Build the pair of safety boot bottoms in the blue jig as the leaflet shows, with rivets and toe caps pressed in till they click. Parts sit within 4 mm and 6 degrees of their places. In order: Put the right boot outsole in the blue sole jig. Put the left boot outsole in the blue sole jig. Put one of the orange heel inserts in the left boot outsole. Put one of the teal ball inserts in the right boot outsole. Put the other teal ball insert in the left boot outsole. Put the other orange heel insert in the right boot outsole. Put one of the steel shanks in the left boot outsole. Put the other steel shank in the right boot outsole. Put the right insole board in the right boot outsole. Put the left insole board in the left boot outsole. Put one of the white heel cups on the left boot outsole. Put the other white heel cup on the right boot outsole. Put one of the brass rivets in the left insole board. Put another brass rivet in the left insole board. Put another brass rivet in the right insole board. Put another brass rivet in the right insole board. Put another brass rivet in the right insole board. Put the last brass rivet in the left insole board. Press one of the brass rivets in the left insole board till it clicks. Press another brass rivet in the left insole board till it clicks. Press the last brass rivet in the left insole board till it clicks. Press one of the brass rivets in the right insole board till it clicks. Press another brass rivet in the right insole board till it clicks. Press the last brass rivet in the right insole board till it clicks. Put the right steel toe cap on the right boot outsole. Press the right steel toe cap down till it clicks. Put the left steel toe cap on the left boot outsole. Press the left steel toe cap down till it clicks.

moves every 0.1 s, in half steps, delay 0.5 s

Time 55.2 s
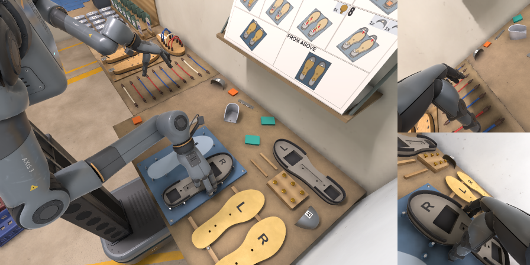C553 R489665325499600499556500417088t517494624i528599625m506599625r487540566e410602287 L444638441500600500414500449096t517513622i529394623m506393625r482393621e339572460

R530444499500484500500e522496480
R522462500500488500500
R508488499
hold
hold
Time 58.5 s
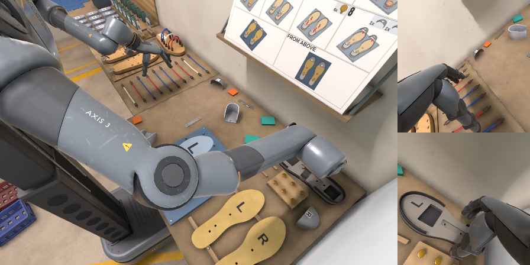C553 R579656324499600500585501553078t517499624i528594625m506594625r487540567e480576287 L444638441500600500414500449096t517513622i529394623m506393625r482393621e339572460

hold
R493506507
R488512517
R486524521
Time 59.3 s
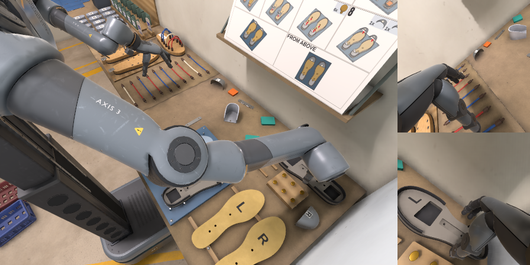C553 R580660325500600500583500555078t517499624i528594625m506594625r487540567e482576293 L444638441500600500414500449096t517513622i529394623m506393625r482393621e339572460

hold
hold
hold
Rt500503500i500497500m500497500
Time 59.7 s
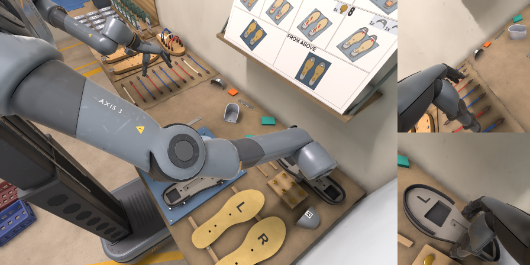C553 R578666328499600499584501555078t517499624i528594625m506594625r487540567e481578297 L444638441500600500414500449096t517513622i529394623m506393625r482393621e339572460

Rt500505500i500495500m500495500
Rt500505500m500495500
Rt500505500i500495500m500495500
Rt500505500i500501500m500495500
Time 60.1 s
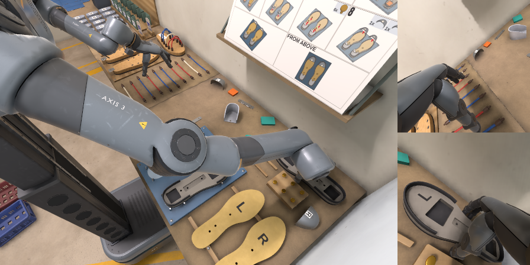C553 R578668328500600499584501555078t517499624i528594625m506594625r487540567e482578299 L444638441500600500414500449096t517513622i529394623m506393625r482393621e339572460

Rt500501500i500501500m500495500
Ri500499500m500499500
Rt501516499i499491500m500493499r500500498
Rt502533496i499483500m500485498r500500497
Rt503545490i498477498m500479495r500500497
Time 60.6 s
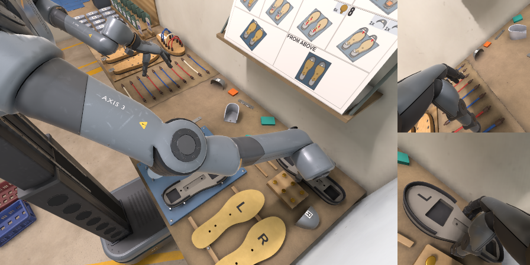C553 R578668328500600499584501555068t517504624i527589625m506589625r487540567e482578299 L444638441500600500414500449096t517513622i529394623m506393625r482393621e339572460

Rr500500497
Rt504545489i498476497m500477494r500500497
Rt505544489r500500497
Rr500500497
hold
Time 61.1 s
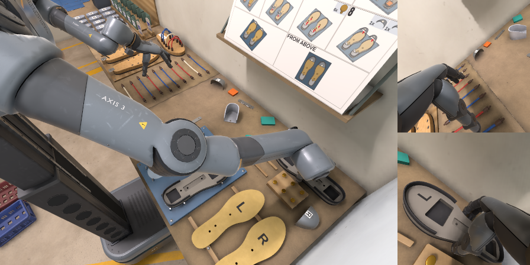C553 R578668328500600499584501555063t517507623i527588625m506586624r487540565e482578299 L444638441500600500414500449096t517513622i529394623m506393625r482393621e339572460

R500498500t506544489m500477495r500501497
R498486500
R496472502500502500500
R479452504500508500500r500501498
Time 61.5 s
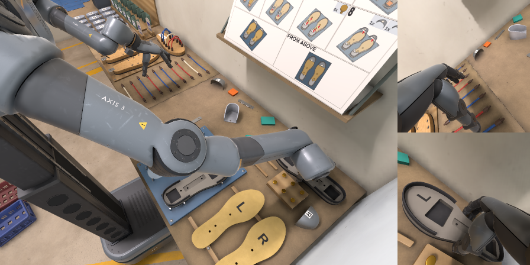C553 R578668328500600499584501555062t515508624i527587625m506586624r487540561e482578299 L444638441500600500414500449096t517513622i529394623m506393625r482393621e339572460

R459436505500516500500
R435444509500524500500
R418460515502532500500
R411472520502536500500
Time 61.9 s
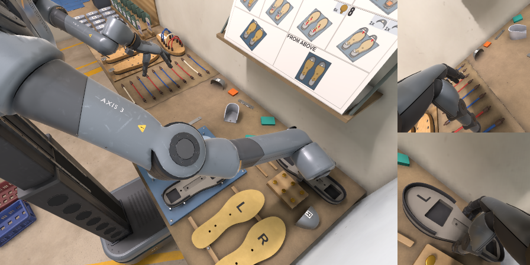C553 R578666328500600499584501555061t516508624i527587625m506586625r487541558e481578297 L444638441500600500414500449096t517513622i529394623m506393625r482393621e339572460

R413476520502536500500
R413480518502536500500
R411482518500536500500
R409484518500536500500
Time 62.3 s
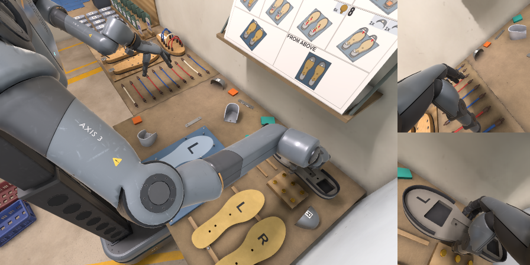C553 R567656330499600498591501542061t516508624i527587625m506586624r487542556e472580281 L444638441500600500414500449096t517513622i529394623m506393625r482393621e339572460

R412486516502536500500
R411490518502536502500
R411494520500536502500e448526516
R409496520500536502500
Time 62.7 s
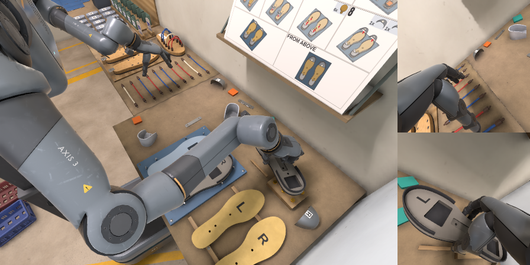C553 R548651334500600499599500516061t516508624i527587625m506586624r487542556e456588273 L444638441500600500414500449096t517513622i529394623m506393625r482393621e339572460

R409496518500536502500
R409498518500536502500
R409502520502536502500
R409504522502534502500
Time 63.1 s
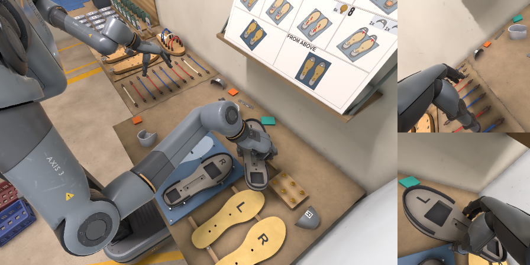C553 R531648336500600500600500492061t516508624i527587625m506586624r487542556e442595275 L444638441500600500414500449096t517513622i529394623m506393625r482393621e339572460

R409504520500534502500e450512533
R409506520500536502500e450508533
R409510520500536502500
R409512520500534502500
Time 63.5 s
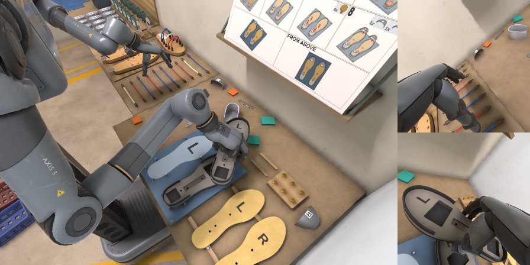C553 R512647340500600499593500464061t516508624i527587625m506586624r487542556e430600279 L444638441500600500414500449096t517513622i529394623m506393625r482393621e339572460

R411512518500534502500
R420518517500532502500
R430526514500528502500
R457528509500516502500
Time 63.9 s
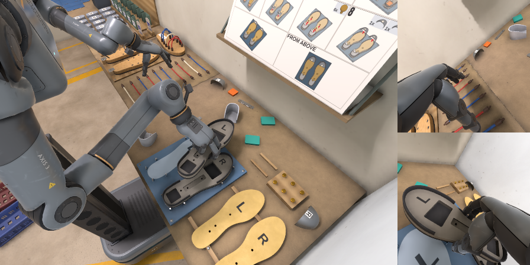C553 R490648344500600500578500438061t516508624i527587625m506586624r487542556e418602286 L444638441500600500414500449096t517513622i529394623m506393625r482393621e339572460

R483526504500506500500
R498516500
hold
hold
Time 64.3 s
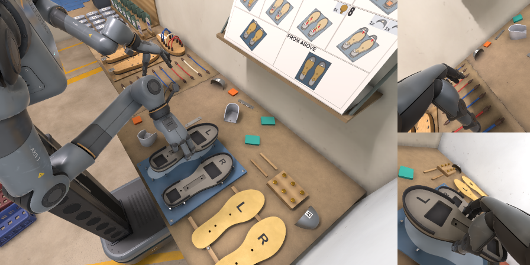C553 R471652348499600499560500420061t516508624i527587625m506586624r487542556e406603294 L444638441500600500414500449096t517513622i529394623m506393625r482393621e339572460

R498498500502500500500
hold
R500500500t506544489r500501500e507502495
R500508500503500494500
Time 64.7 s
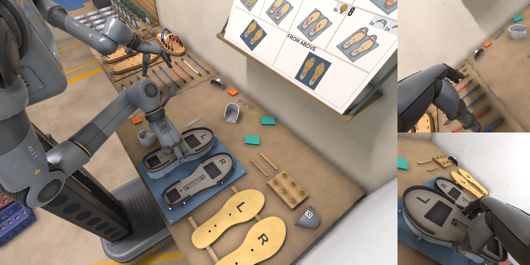C553 R467656349499600499556500417061t516508624i527587625m506586624r487542556e402602297 L444638441500600500414500449096t517513622i529394623m506393625r482393621e339572460

R498520498505500491500
R496532498507500489500
R496536500507500489500
R496528498505500494500
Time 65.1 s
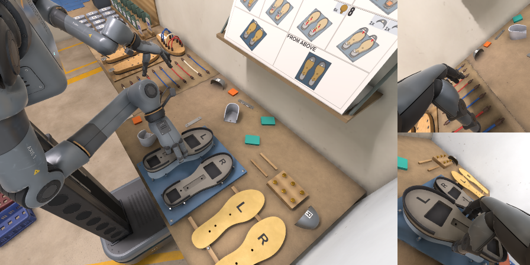C553 R467656349499600500556501417061t516508624i527587625m506586624r487542556e402602297 L444638441500600500414500449096t517513622i529394623m506393625r482393621e339571460

R498516498
R500506500
hold
hold
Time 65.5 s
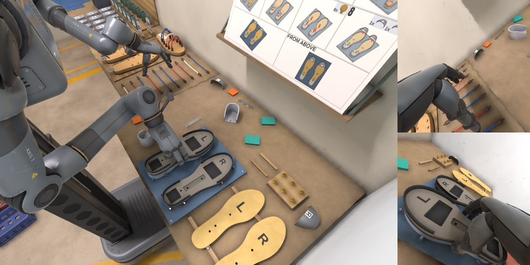C553 R467662349506600504556500417061t518508624i527587625m506585624r486543556e402602294 L444638441500600500414500449096t517513622i529394623m506393625r482393621e339572460

R500502500t502523497i499488499m500488498
Rt499500500i500499500m500499500
Rt500499500i500501500m500501500
Rt500499500i500502500m500502500
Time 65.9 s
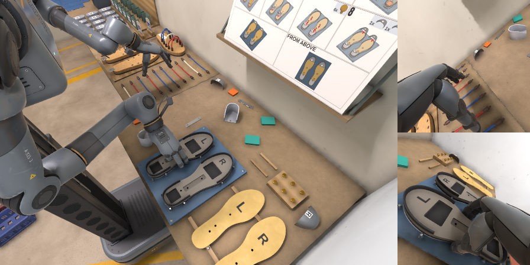C553 R467665348507600505556500417061t518508624i527587625m506585624r486543556e402601293 L444638441500600500414500449096t517513622i529394623m506393625r482393621e339572460

Rt501500500i500502500m500503500
Rt501499500i500503500m500503500
Rt500492499i501508500m500510500r500499504
Ri501508500m500513500r500497506
Rt499495500i500504500m500513500r500497507
Rt500500501i500499500m500509500r500499505
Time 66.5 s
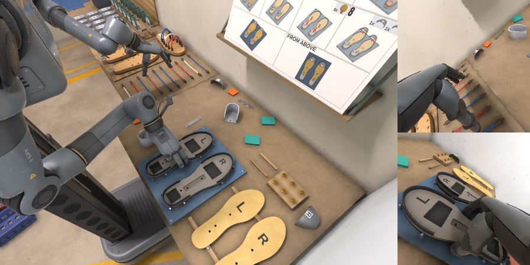C553 R467665348507600505556500417066t517505624i527588625m506586624r486543556e402601293 L444638441500600500414500449096t517513622i529394623m506393625r482393621e339572460

Ri500497500r500500504
Rt500502500m500502501
Rm500500501r500500502
Rm500499501
Rm500498500
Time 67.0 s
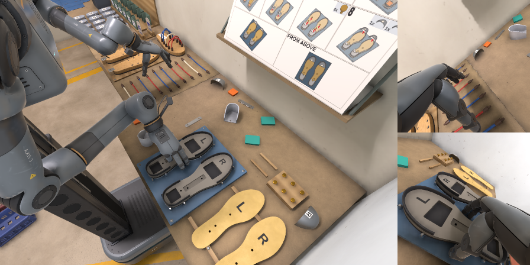C553 R467665349507600505556500417084t517497623i528597625m506599624r487540562e402601293 L444638441500600500414500449096t517513622i529394623m506393625r482393621e339572460

R500498500m500497500
R500492500m500496500
R500482500m500496500
R500470500m500496500
R500468500m500496500
R500476500
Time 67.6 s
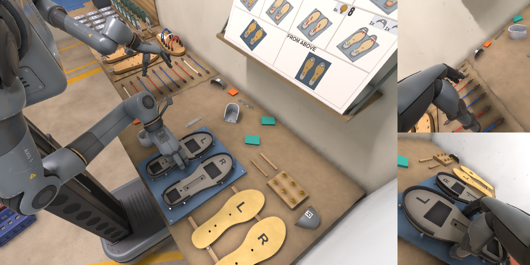C553 R467665348507600505556500417082t517499623i528594625m506602625r487540567e402601293 L444638441500600500414500449096t517513622i529394623m506393625r482393621e339572460

R500486500
hold
hold
hold
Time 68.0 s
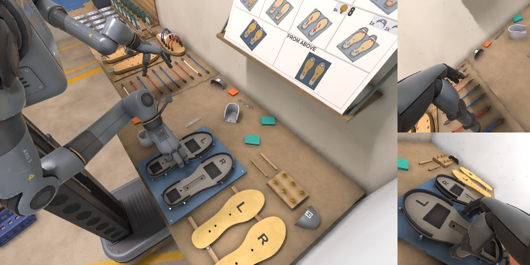C553 R467662348507600505556501417080t517499623i528594625m506597625r487540567e401601293 L444638441500600500414500449096t517513622i529394623m506393625r482393621e339572460

Rm500499500
Rt499497500i500503500m500486497
Rt500493500i501507500m500462482
Rt500490499i501510499m500456464
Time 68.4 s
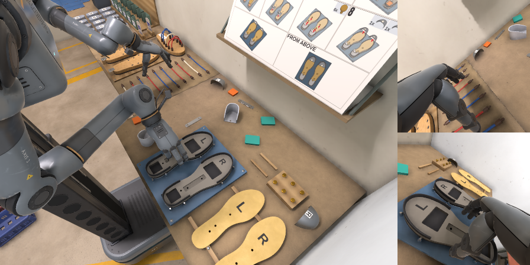C553 R467658349507600505556501417078t517499623i528594625m506594625r487540567e400601293 L444638441500600500414500449096t517513622i529394623m506393625r482393621e339572460

Rt500491498i501508499m500469459
Rm500486473
Ri500501500m500496489
Rt500499500m500498493
hold
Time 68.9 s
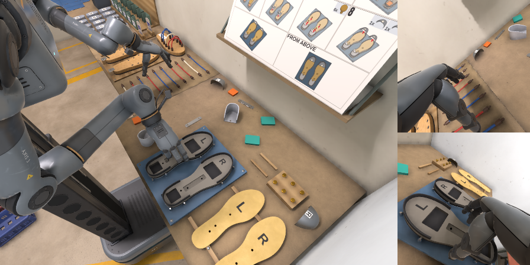C553 R467658349507600505556501417074t517496623i528598625m506576620r487540567e400601293 L444638441500600500414500449096t517513622i529394623m506393625r482393621e339572460

hold
hold
R498486502500498500500t500505502i499495502
R493476505498494500500t500511502i499489502
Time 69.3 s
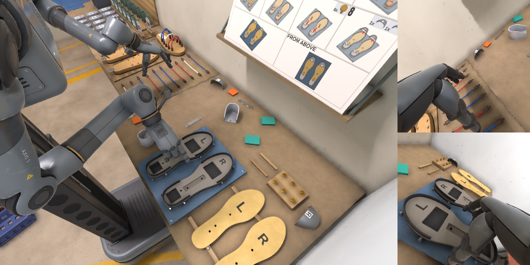C553 R467658349507600505556501417071t517487622i529606624m506544580r487540567e400601293 L444638441500600500414500449096t517513622i529394623m506393625r482393621e339572460

R480476520496484502500i499489501e505500492
R464484534493472505500t500511500i499489498e509500491
R459490542493466505500t500510495i499491494e509502493
R457496541493464505500t500510491i499489488
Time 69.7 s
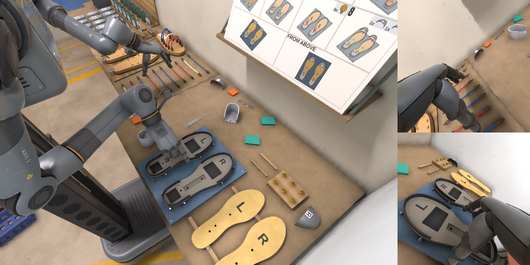C553 R467658349507600505556500417070t517487622i529605624m506544575r487540567e400601293 L444638441500600500414500449096t517513622i529394623m506393625r482393621e339572460

R457500543493464505500t500512485i499489486
R457502543493464505500t501510494i500497499
R455502543491464505500t501513498i499489498m500500498r500500498
R455500543492464503500t500501496i500498496m500501500r500500501
